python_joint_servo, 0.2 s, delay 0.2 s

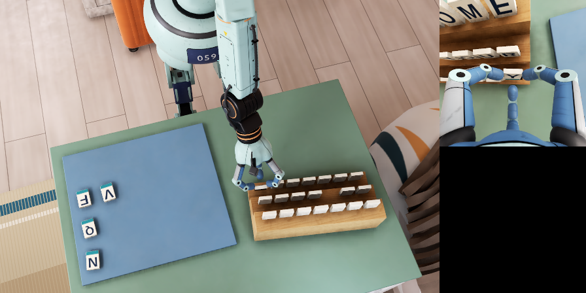R joints 1 34 121 -25 -13 159, 541 14 72, 53 9 -84, -56 -71 -42, 30, tips 0 -25 132, 21 14 133, -16 9 130. Torso joints 316. Base. Camera 939 -200 1291, -39 10 -91, 26 97 0
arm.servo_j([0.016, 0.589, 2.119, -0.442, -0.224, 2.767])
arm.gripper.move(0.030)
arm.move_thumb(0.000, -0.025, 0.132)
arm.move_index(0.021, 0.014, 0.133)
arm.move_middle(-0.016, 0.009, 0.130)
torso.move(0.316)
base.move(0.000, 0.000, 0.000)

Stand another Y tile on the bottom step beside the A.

arm.servo_j([0.015, 0.595, 2.120, -0.437, -0.232, 2.763])
arm.gripper.move(0.015)
arm.move_thumb(0.000, -0.021, 0.130)
arm.move_index(0.017, 0.007, 0.130)
arm.move_middle(-0.015, 0.009, 0.130)
